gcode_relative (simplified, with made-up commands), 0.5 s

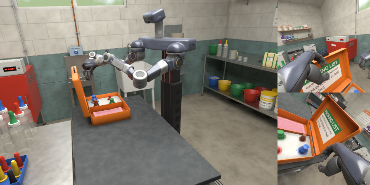R 380 -602 242, 7 4 -100, 82 56 9, 24, tips 15 28 124, 24 67 125, 7 67 125, -10 40 66, -21 39 60. L 500 -297 410, 0 -66 -75, -75 50 -43, 27, tips 15 -26 124, 24 -67 125, 6 -68 125, -10 -40 66, -22 -39 59. Base. Camera 1047 1043 741, -57 -74 -36, -78 62 -4

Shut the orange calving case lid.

T1 G91 G1 X-1.4 Y-4.6 Z0.6 A0.2 B0.0 C-0.2 S24.1
T2 G91 G1 X68.8 Y-37.3 Z35.4 A-3.1 B5.4 C10.7 S27.1
